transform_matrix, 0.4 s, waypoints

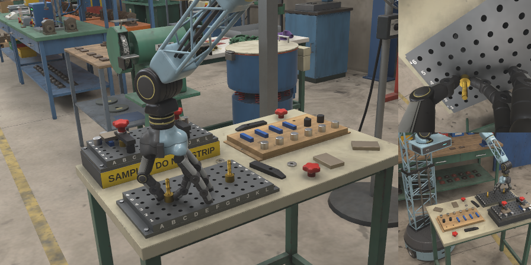R 676 466 46, 0 0 -100, -81 -59 -1, 17, tips 0 -21 175, 30 99 175, 0 20 177, -30 99 175. Camera -29 1169 570, 60 -72 -35, -78 -63 -6
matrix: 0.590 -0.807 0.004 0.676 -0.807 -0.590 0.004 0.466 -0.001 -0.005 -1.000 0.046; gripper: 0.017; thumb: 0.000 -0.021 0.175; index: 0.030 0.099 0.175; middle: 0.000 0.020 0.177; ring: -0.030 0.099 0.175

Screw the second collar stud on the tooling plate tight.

matrix: 0.587 -0.810 0.004 0.675 -0.810 -0.587 0.005 0.466 -0.002 -0.006 -1.000 0.046; gripper: 0.018; thumb: 0.000 -0.022 0.175
